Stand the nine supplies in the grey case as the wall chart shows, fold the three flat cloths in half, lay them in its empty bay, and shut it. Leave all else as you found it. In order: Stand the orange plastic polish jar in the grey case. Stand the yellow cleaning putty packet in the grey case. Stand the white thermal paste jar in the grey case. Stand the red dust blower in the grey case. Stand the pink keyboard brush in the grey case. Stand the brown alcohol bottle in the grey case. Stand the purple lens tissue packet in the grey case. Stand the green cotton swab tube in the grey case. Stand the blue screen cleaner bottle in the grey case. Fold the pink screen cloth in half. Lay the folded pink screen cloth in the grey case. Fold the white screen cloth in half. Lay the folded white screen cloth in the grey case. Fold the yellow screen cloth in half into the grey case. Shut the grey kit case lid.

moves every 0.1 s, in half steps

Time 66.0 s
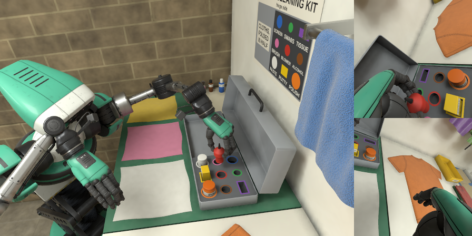C534 R435636369500600500581500442096t515488623i521606624m504606625r487607622l472604602e365628328 L523648412500600501424500565033t515479625i523431626m506431626r490457556l478458551e474625505

L502534452
L502538473500504500500
L500534489
L499522498499500498500
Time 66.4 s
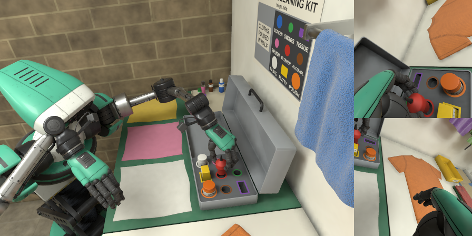C534 R435636369500600500581500442096t515488623i521606624m504606625r487607622l472604602e365628328 L523655407500600501426499567033t515479625i523431626m506431626r490457556l478458551e476627500

L499512503
hold
hold
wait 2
L503500501498500501500
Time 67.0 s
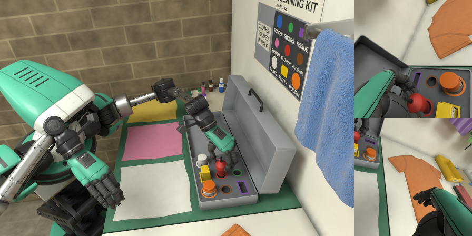C534 R435636369500600500581500442096t515488623i521606624m504606625r487607622l472604602e365628328 L523656407501600500426500567033t515479625i523431626m506431626r490457556l478458551e476628501

L503504501
L500508500
L498510501
L500510500
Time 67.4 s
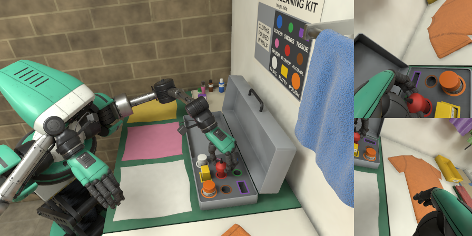C534 R435636369500600500581500442096t515488623i521606624m504606625r487607622l472604602e365628328 L523658407500600500426501567033t515479625i523431626m506431626r490457556l478458551e476629501

L500512500
L500512500
L500510500
L500510500
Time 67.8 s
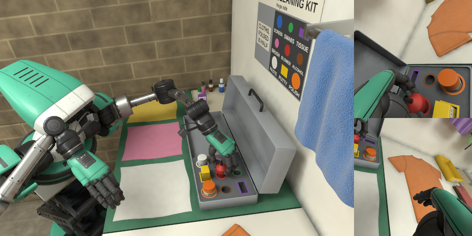C534 R435636370500600500581500442096t515488623i521606624m504606625r487607622l472604602e365628328 L523661407500600500426500567033t515479625i523431626m506431626r490457556l478458551e476630502

L500510500
L500510500i499506498m500505498
L500510500
L500510500
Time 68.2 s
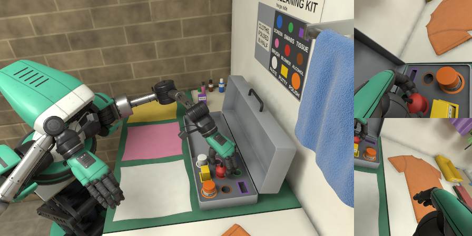C534 R435636370500600500581500442096t515488623i521606624m504606625r487607622l472604602e365628328 L523663407500600500426500567033t515480625i523431625m506431625r490457556l478458551e476631502

L500508500
hold
L500500500
hold
L500500500
hold
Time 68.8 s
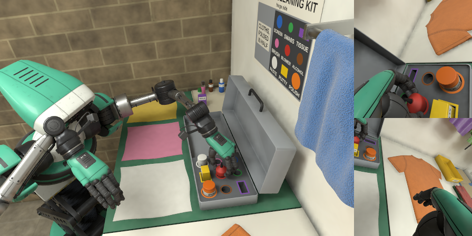C534 R435636369500600500581500442096t515488623i521606624m504606625r487607622l472604602e365628328 L523663407500600500426500567033t515479625i523431625m506431625r490457556l478458551e476631502

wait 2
Lt500492498i500504499m500503499
Lt500499500i500501500m500501500
Lt500501500i500499500m500499500
Lt500501500i500498500m500498500
Lt500502500i500498500m500498500
Lt500502500i500497500m500497500
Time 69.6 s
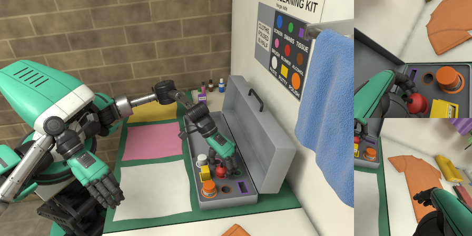C534 R435636370500600500581500442096t515488623i521606624m504606625r487607622l472604602e365628328 L523663407500600500426500567038t515482625i523429625m506429625r490457556l478458551e476631502

Lt500505500i500494500m500493500r500501502l500501502
Lt500502500r500501504l501502503
Lr500503505l501502505
Li500498500r500501506l500501503
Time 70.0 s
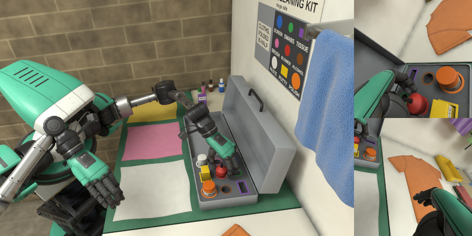C534 R435636370500600500581500442096t515488623i521606624m504606625r487607622l472604602e365628328 L523663407500600500426501567047t514485625i523423625m506422626r490459560l479460554e476631502

hold
Lr500499503l500500502
Lr500500502
Lr500500502
Ll500500502
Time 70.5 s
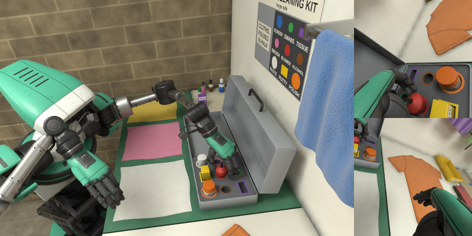C534 R435636370500600500581500442096t515488623i521606624m504606625r487607622l472604602e365628328 L523663407500600500426501567047t514485625i523422625m506422626r490460566l478461558e476631502

L500494500
L500482500l501500501
L498464501501500502500l501500501
L498446501
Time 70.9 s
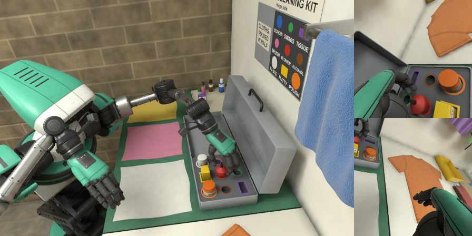C534 R435636370500600500581500442096t515488623i521606624m504606625r487607622l472604602e365628328 L523658407499600500426500567047t514485625i523422625m506422626r490460566l479461559e476630501

L500436504
L499432513500498500500
L496438527500492500500
L494456545500480500500
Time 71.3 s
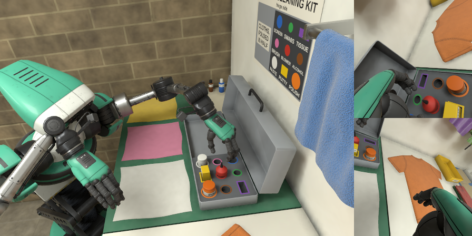C534 R435636369500600500581500442096t515488623i521606624m504606625r487607622l472604602e365628328 L523645411499600500423500564047t514485625i523422625m506422626r490460566l479461560e476626501

L494476561500472500500e487488544
L493490574500470500500
L493496580500468500500
L493498580501468502500
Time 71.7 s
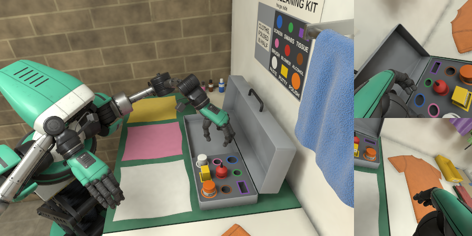C534 R435636370500600500581500442096t515488623i521606624m504606625r487607622l472604602e365628328 L522643426500600499411500545047t514485625i523422625m506422626r490460566l479461560e473625511

L491500581501468502500
L491500581503468501500
L491498581503470501500
L493498580501470502500
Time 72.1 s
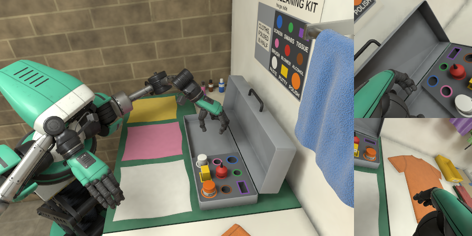C534 R435636369500600500581500442096t515488623i521606624m504606625r487607622l472604602e365628328 L520643442500600499403500524047t514485625i523422625m506422626r490460566l479461560e469628521

L493498580500468500500
L491500581502468499500
L491498581503468501500
L493498580501468502500
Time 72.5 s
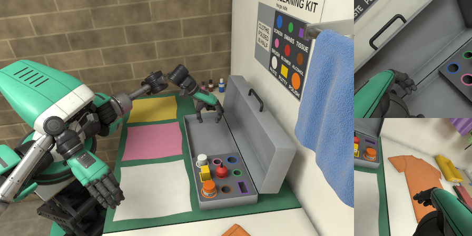C534 R435636370500600500581500442096t515488623i521606624m504606625r487607622l472604602e365628328 L518643459500600500400500501047t514485625i523422625m506422626r490460566l479461560e464631530

L493498580501468502500
L491500581501468502500
L491500581502468499500
L491498581502470499500
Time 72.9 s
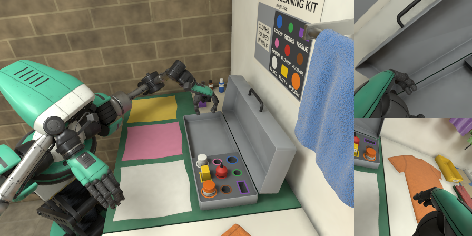C534 R435636370500600500581500442096t515488623i521606624m504606625r487607622l472604602e365628328 L517643476500600500402500478047t514485625i523422625m506422626r490460566l479461560e458634537

L491498581501470502500
L493500580501468502500
L496500581501468502500
L496500583502468499500
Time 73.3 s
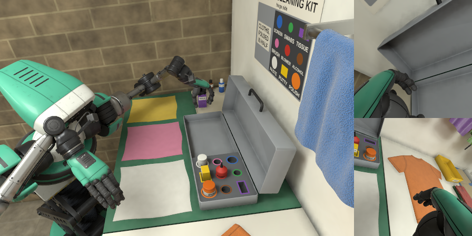C534 R435636370500600500581500442096t515488623i521606624m504606625r487607622l472604602e365628328 L516643493499600499410499457047t514485625i523422625m506422626r490460566l479461560e452637543

L498502582500470500500
L500502582501470502500
L504502580501472502500e472504517
Re498496501 L505502584502470499500e471496520
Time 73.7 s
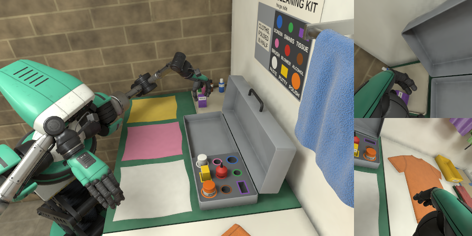C534 R435636369500600500581500442096t515488623i521606624m504606625r487607622l472604602e365628328 L516644510499600499421499439047t514485625i523422625m506422626r490460566l479461560e447639547

L507502588502468499500e470496516
L508506591503468501500e474498515
L510504591500470500500e475500514
L508502591500470500500e480494510
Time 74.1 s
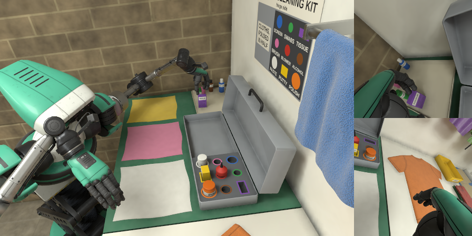C534 R435636369500600500581500442096t515488623i521606624m504606625r487607622l472604602e365629328 L518645528499600499436499423047t514485625i523422625m506422626r490460566l479461560e441639551

L507502594502468499500e484496508
L507504594502468499500
L508504591502468499500
L508504591500468500500
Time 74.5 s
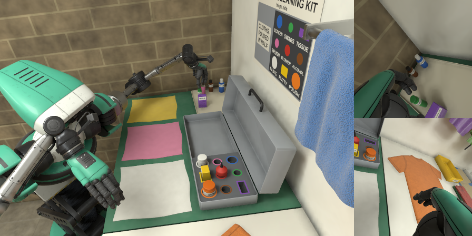C534 R435636370500600500581500442096t515488623i521606624m504606625r487607622l472604602e365629328 L520645548499600499456499410047t514485625i523422625m506422626r490460566l479461560e439638552

L508506591502468499500
L508510591502472499500
L511514588502478499500
L511520577502486499500
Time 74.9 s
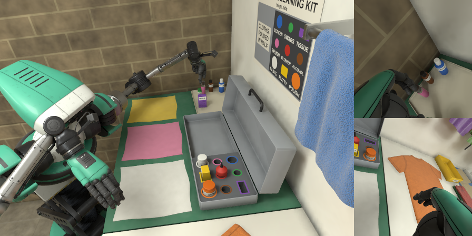C534 R435636370500600500581500442096t515488623i521606624m504606625r487607622l472604602e365629328 L522648566499600499473499404047t514485625i523422625m506422626r490460566l479461560e439637552

L511522565502492499500
L507518549502496499500
L505514535502498499500
L503508518
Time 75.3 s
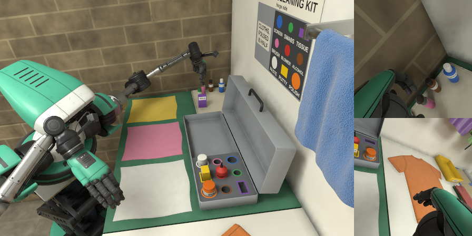C534 R435636370500600500581500442096t515488623i521606624m504606625r487607622l472604602e365629328 L523652576499600500476500403047t514485625i523422625m506422626r490460566l479461560e439637552

hold
hold
hold
L501506504t501494500i500505500m500505500
L503514507
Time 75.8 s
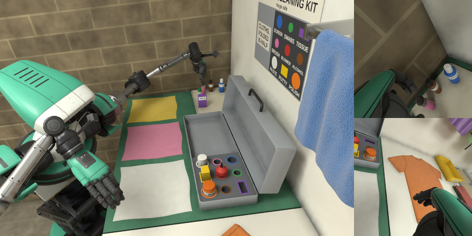C534 R435636370500600500581500442096t515488623i521606624m504606625r487607622l472604602e365629328 L524652576499600500476500403045t515483625i523423625m506423626r490460566l479461560e439637552

L502522510499498498500t500499500i500501500m500501500
L503528512t500495499i500502500m500503499r500500499l500500499
L501534508t500499500i500501500m500501500r500501500l500501500e493510505
L501536504t500496499m500502499r500500499e493506505
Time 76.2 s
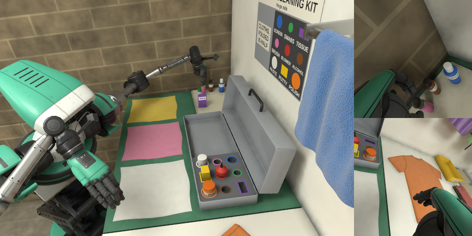C534 R435636370500600500581500442096t515488623i521606624m504606625r487607622l472604602e365629328 L524658578500600500477500403036t515478624i523427625m506427625r490460566l479461559e437638553

L500534500t500501500m500500501r500500501e485504506
L498534501m500499500
L500528500
L500520500l500499500
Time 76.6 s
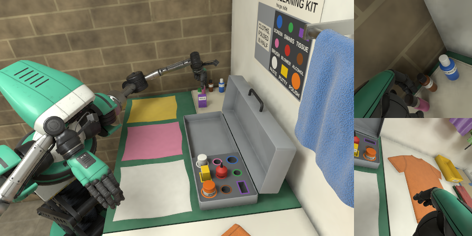C534 R435636369500600500581500442096t515488623i521606624m504606625r487607622l472604602e365629328 L524665578500600500477500403037t515479624i523427625m506427625r490460567l479462560e435638554

L500512500
Lm500501500r500500499
hold
hold
Lt500496500i500504500m500505500
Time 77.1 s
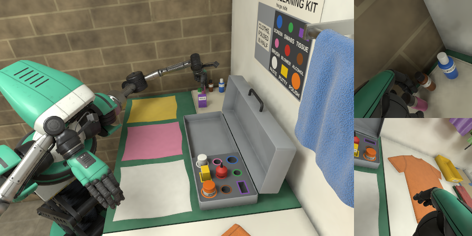C534 R435636370500600500581500442096t515488623i521606624m504606625r487607622l472604602e365629328 L524667578500600500477500403036t515479624i523427625m506428625r490460566l478461560e435638554

hold
Lt500496500i500504500m500505500
Lt500496500i500504500m500505500
Li500504500m500505500
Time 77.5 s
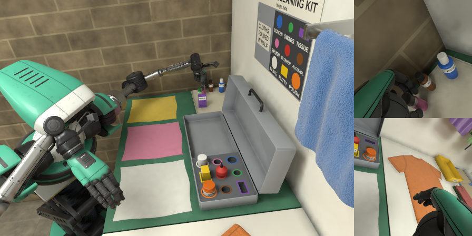C534 R435636370500600500581500442096t515488623i521606624m504606625r487607622l472604602e365629328 L524667578500600500477500403026t515474624i523432625m506434625r490460566l478461560e435638554

Lt500496500i500504500m500505500
Lt500496500i500504500m500505500
Lt500501500i500504500m501500500
Li500504500m500499500
